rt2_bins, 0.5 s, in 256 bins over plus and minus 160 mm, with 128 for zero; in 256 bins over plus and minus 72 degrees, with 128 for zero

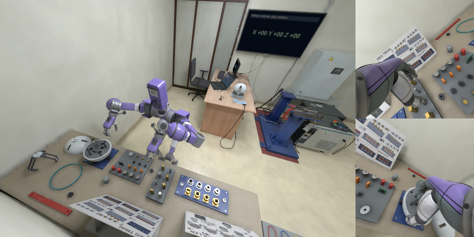R 528 -196 243, 0 0 -100, 100 0 0, 54, tips 15 13 124, 24 81 125, 6 81 125, -10 40 66. L 530 201 243, 0 0 -100, -100 0 0, 53, tips 15 -13 124, 24 -81 125, 7 -81 125, -10 -41 66. Base. Camera 935 567 1000, -70 -34 -63, -47 88 6

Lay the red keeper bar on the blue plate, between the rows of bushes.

0 128 128 128 128 128 128 112 128 128 128 128 128 128 128 128 128 128 128 128 128 128 128 128 128 128 113 128 128 128 128 128 128 128 128 128 128 128 128 188 76 109
